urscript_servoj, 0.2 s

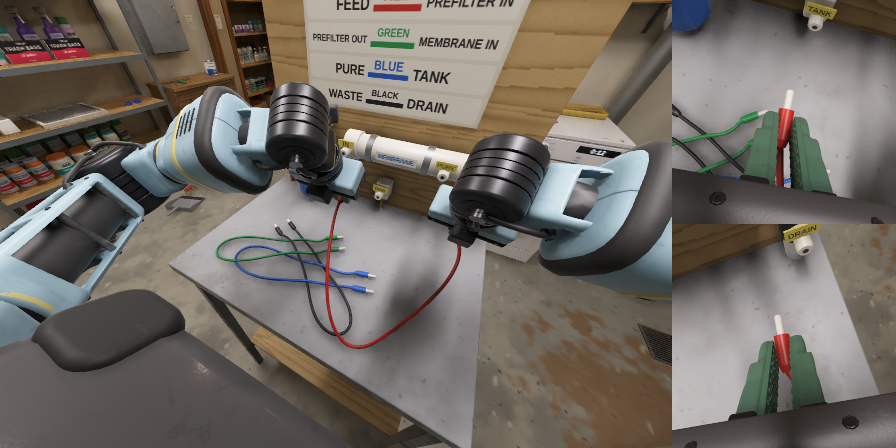R joints 124 17 -86 101 -121 95 89, 576 -33 145, 57 -7 -82, -13 -99 0, 11. L joints 113 46 -67 123 -119 97 68, 539 195 176, 58 0 -82, -1 -100 0, 11. Torso joints 357. Base. Head 27 43. Camera 205 38 443, 65 33 -68, 46 -89 0
servoj([2.1676, 0.2947, -1.4990, 1.7650, -2.1042, 1.6511, 1.5539]) # right
rq_move(229) # right
servoj([1.9796, 0.8043, -1.1620, 2.1459, -2.0715, 1.6951, 1.1942]) # left
rq_move(229) # left
set_torso([0.357])
set_base([0.000, 0.000, 0.0000])
set_head([0.4748, 0.7527])

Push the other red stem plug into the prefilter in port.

servoj([2.2147, 0.3200, -1.4463, 1.8017, -2.0362, 1.6770, 1.4891]) # right
rq_move(255) # right
servoj([1.9962, 0.7856, -1.1545, 2.1060, -2.0575, 1.6903, 1.1573]) # left
rq_move(254) # left
